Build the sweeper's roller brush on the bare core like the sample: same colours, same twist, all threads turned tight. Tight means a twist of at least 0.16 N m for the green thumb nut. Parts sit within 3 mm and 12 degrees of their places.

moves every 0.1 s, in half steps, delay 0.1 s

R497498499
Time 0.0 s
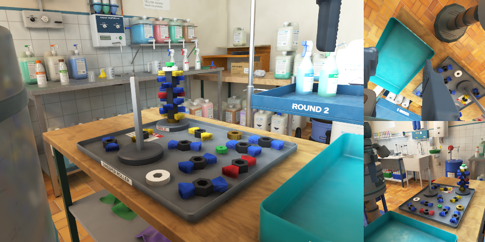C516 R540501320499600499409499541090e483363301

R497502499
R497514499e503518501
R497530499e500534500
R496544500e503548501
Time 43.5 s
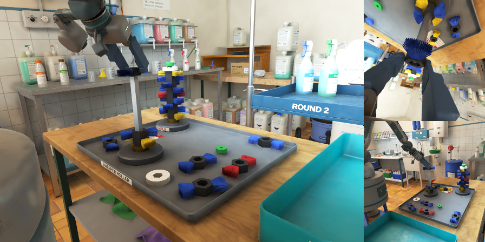C516 R460511423520574565404500529045e439383330

R501522496
R498538501
R500556500
R500572500
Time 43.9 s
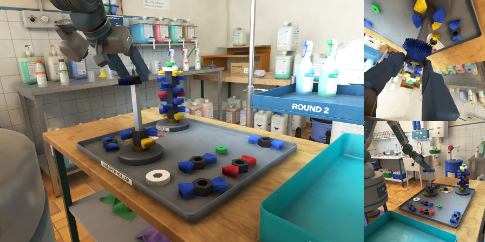C516 R460518422520574564404500529045e440386335

R500582500
R500584500
R500586500
R500578500
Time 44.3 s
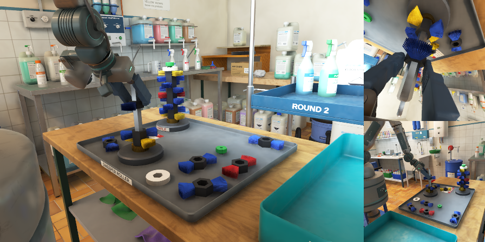C516 R460535422520574565404500529045e442396349

R500568500
R500550500
R500532500
R500516500
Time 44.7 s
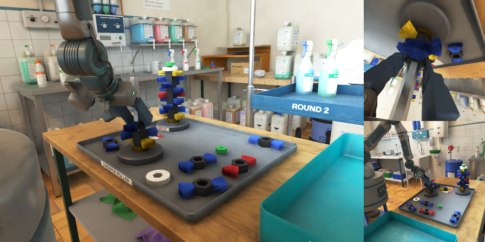C516 R460549422520574565404500529045e444407361

hold
hold
R500500500500500500513
hold
hold
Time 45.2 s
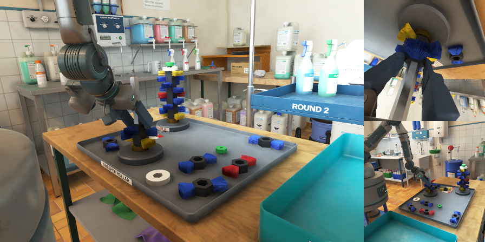C516 R460550422520574565404501529045e444409362

hold
R499492496
R493476490
R488460483
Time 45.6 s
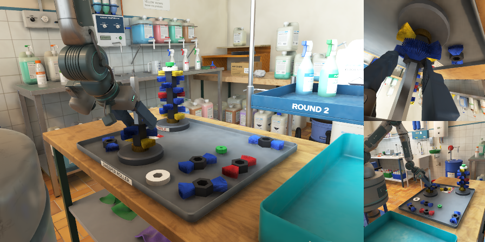C516 R460550423520574564404501529058e444409362

R489452472500498500500
R497456463500496500500
R516468447500490500500
R533482434500484500500
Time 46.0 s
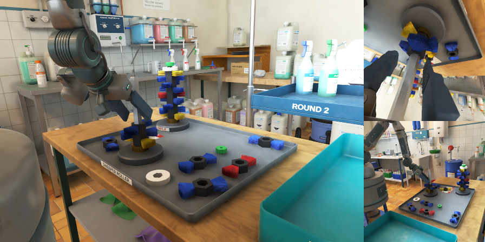C516 R458542418519574565404501528058e443402355

R553490432500480500500
R569494441500478500500
R582502458500478500500
R590508477500480500500
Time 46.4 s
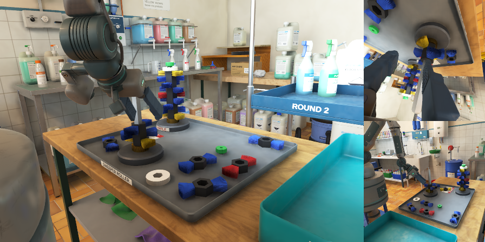C516 R468540405511574567401501515058e456398348

R594512494500480500500
R597512507500482500500
R599516517500482500500
R600518522500482498500
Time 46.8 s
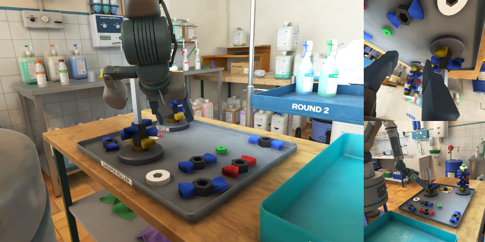C516 R484542403501573568400500502058e474402343

R599518527500484498500
R596516528498484498500
R592516529500482500500
R591514528500482500500
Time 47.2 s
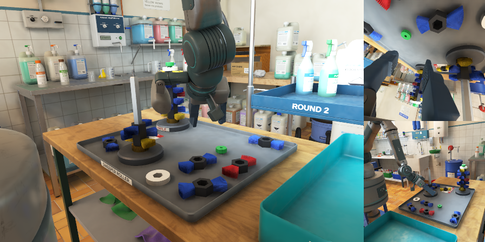C516 R508546409492574567401500488058e488410341

R593514529500480498500
R594512528500480498500
R595512526500478498500
R595512524501476498500
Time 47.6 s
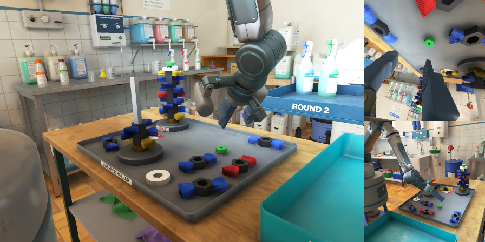C516 R528550415482573565403500474058e500422340

R589510522501474498500
R584508521501474498500
R575504519501476498500
R566502515501480498500
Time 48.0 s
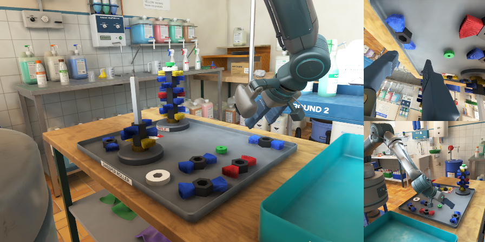C516 R547553420470573561410499456058e510440340

R552500510503484499500
R535498507503488499500
R517498503501492498500
R504496501
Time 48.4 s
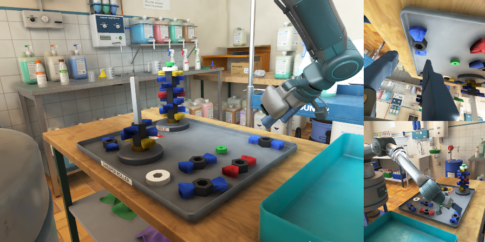C516 R559554422462573557417499445058e515457340

hold
hold
R499514519505502493500
R501530540509502487500
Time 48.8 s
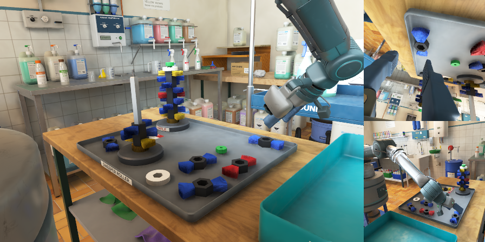C516 R560554423462573556417500444058e515459340

R500544549510500485500
R500544543510500487500
R500540523
R496528507
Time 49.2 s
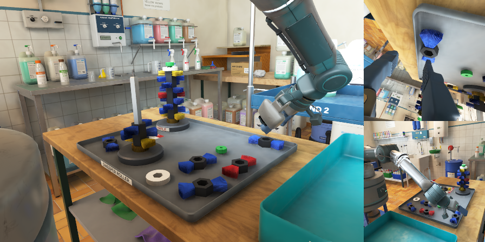C516 R561562431468573561418510444058e514467344

R488516495501500498500
R478508492
R466502487
R458498484
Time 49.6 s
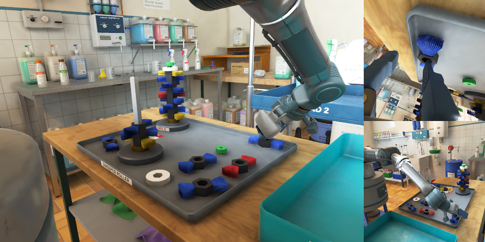C516 R559567432469572561418512444058e514469344

R462492486
R471486488
R484476494495500506500
R491466498492500512500
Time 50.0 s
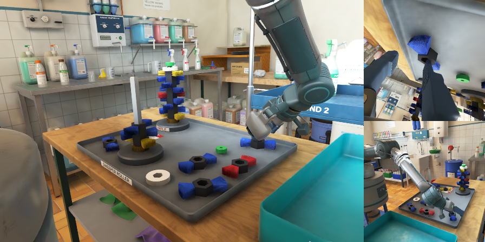C516 R552567429469572562418512444058e512460345

R496464499491500514500
R497470495492498514500
R498476489494492508500
R502482480498484503500
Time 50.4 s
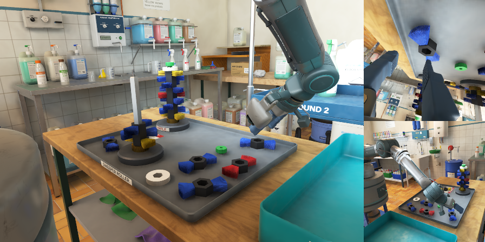C516 R552561429463573557417502444058e512459345

R509478467500476500500
R512474459500474500500
R511474462500478500500
R505482472500484500500
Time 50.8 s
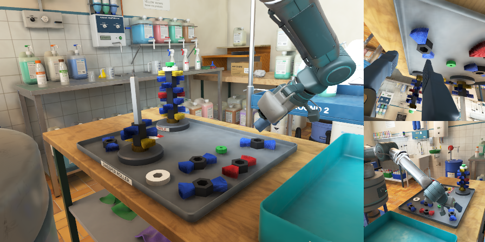C516 R554557423454573550426500432058e515463342

R500490486
R497494494
R494496497500498500500
R496496498
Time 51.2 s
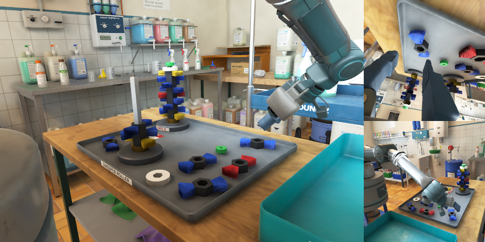C516 R555555420450573547431500427058e516465341

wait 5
R496496498
hold
hold
R484512506500494500496
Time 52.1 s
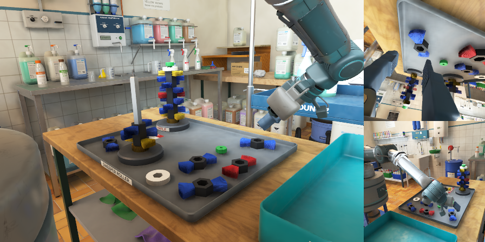C516 R555555420450573546432500427058e516466341

R474530516500486500500
R465546521500482500500
R469550518502482499500
R477546510
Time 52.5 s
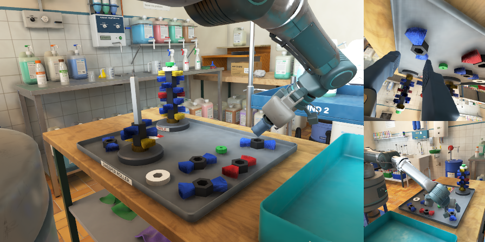C516 R550562423446573541439500421054e514476344

R487538502500496500500e481614494
R492526496e483594490
R490522492e486566490
R491508494
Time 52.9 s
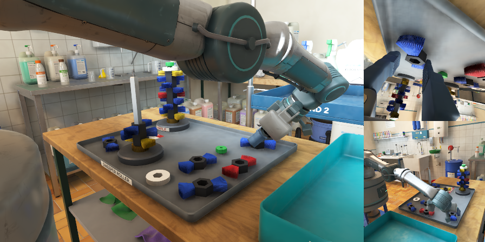C516 R549570424444573539442500418054e511496344

hold
hold
hold
R494496495500500500460
R494496495500500500460
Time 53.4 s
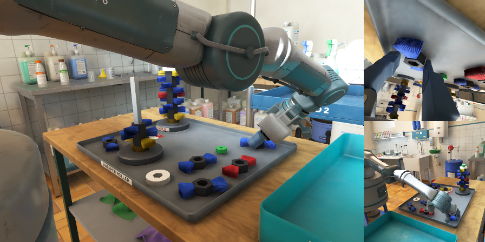C516 R549571424444573540442500419054e511499343

R492494496500500500460
R492494496500500500460
R492494496500500500490
R494496495500500500490
R495490496502500499490
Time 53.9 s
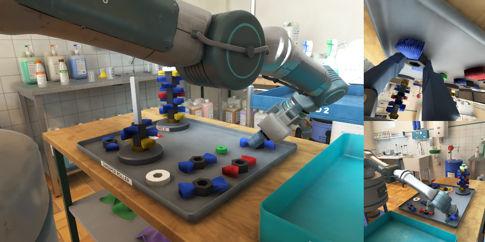C516 R549571424444573540442500419043e511499343

R496480498e503476505
R494462499
R491442497
R482428495
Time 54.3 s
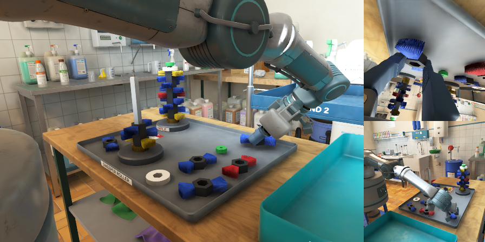C516 R549567425444573540442501419043e512491344

R466428497
R450430498497500499500
R438426499498502501500
R431418499498502501500
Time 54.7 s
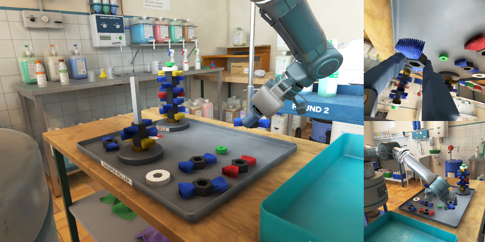C516 R542552425445573540441501419043e512463346

R426416499498504501500
R423418499498504501500
R423420497500506500500
R420422498500508500500
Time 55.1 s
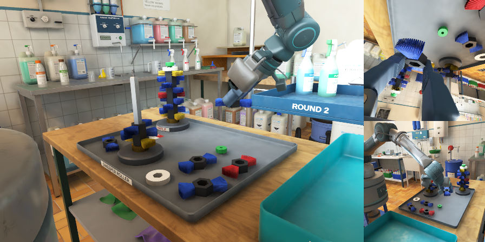C516 R527536425447573542438500421043e504436346

R419422497500510500500
R415426496498512501500
R414432494500514503500
R411436493501518501500
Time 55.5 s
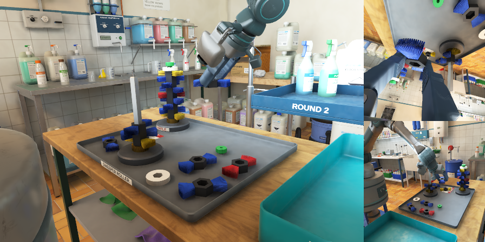C516 R511521424451573547432500427043e491415342

R408440490500520500500
R404446489499522501500
R402452489499522501500
R401458488502522501500
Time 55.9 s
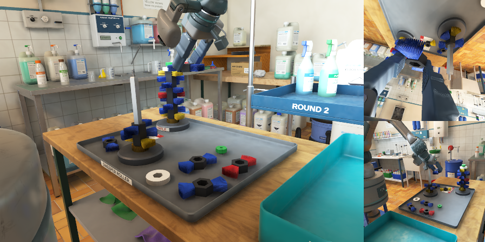C516 R492509422458573554421500439043e476398336

R400462486500520500500
R398470485500520500500
R400478485499518502500
R409488485501514503500
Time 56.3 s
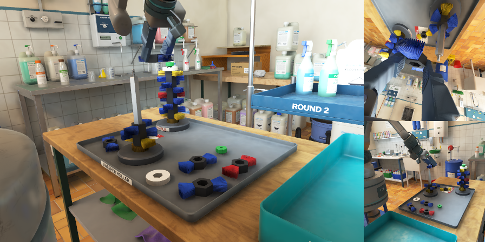C516 R472503420468573560413501452043e460386328

R431494489502510501500
R455498491
R480500495
R495498497499500502500
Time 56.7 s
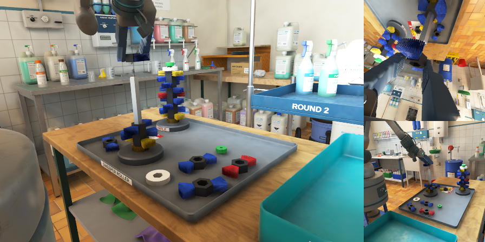C516 R459502418471573562410501457043e451381323

hold
hold
R498516499500498500500
R496536503498496499500
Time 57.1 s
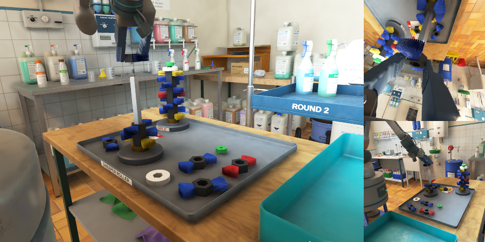C516 R459502418471573562410500457043e451381323

R498546504
R499540502
R499528497
R500520496
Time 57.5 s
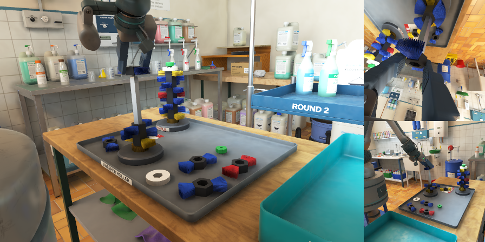C516 R459511419470574560410500456043e454385330

R500524496
R500536500
R499558502
R499576502
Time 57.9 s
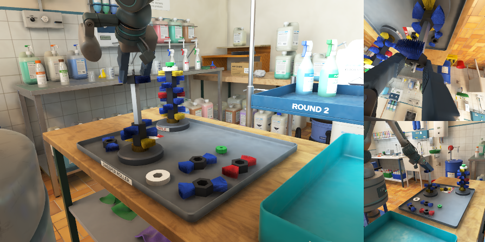C516 R459517418470574560410500456043e456388334

R499590502
R499588502
R499580502
R499566502
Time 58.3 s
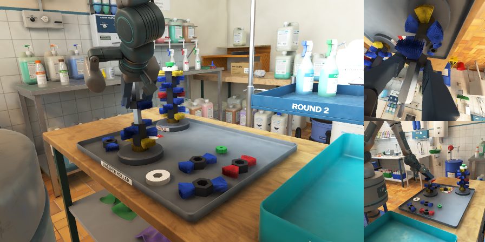C516 R459536418470574560410499456043e462398346

R499546502
R499528502
R499512502
hold
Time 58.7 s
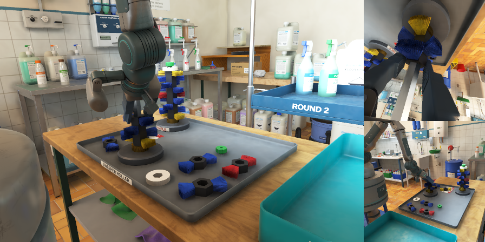C516 R459545418470574560410499456043e465406353

hold
R499500502500498500514
hold
hold
hold
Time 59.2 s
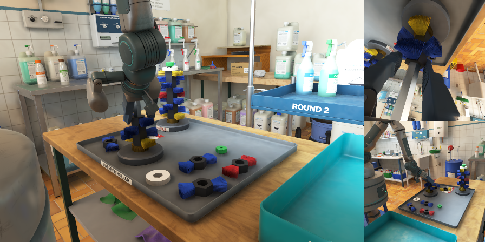C516 R458545418469574560411499455057e465407353

R500486496
R501466485
R505452476500502500500
R511452470500506500500
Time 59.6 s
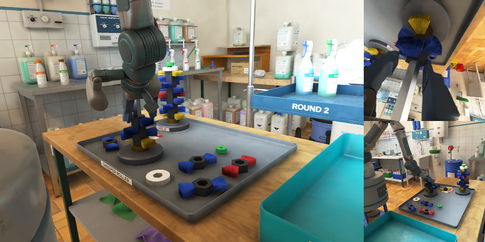C516 R459543418469574560411499455057e465405351

R522462469500516500500
R534474465500526500500
R545482463500532500500
R551488459500536500500
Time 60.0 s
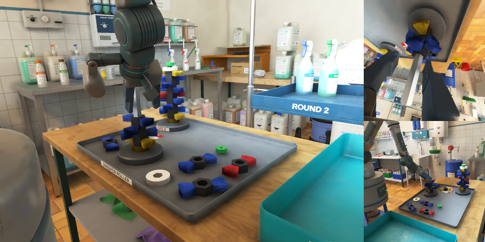C516 R463535411476574563406499465057e464397343

R556494461500540500500
R560498463500540498500
R564504465500540498500
R567512468500540500500
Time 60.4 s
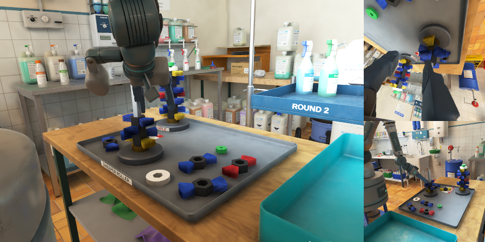C516 R475534404494574567400499492057e465394339

R570518471500540500500
R575524474500540498500
R577528475502540498500
R581532477500540498500
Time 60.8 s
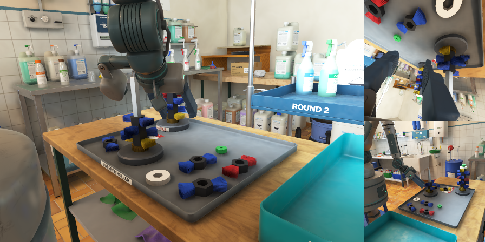C516 R489538398513574566402499520057e470397339

R583534479500540500500
R586538478500540500500
R585540480501540497500
R584540483501538497500
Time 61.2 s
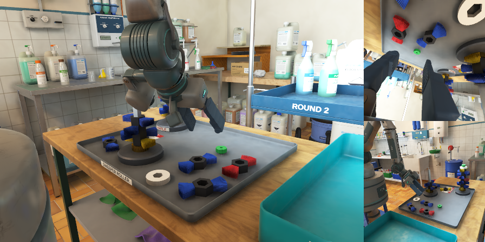C516 R506545393531574560411499546057e477404343

R572536483501534497500
R555526488500526500500
R532514492500516500500
R513504497
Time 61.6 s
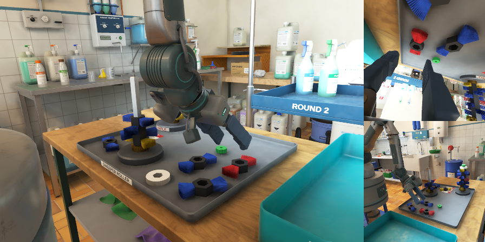C516 R522553390544573551425500566057e484411346

hold
hold
R507514513
R518530525
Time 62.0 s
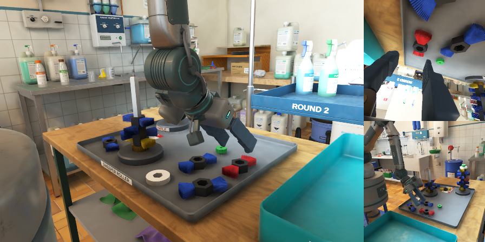C516 R524554389546573550427500568057e484412346

R524544532
R522548529
R511546517
R503540506
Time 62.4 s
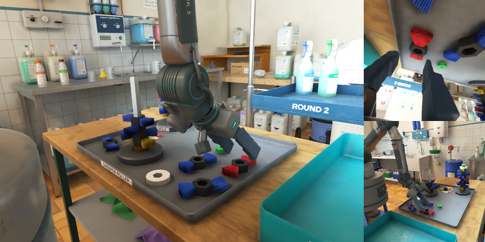C516 R528563395546573550427500568057e488421351

R499530499
R499522499
hold
R497506500500502500500
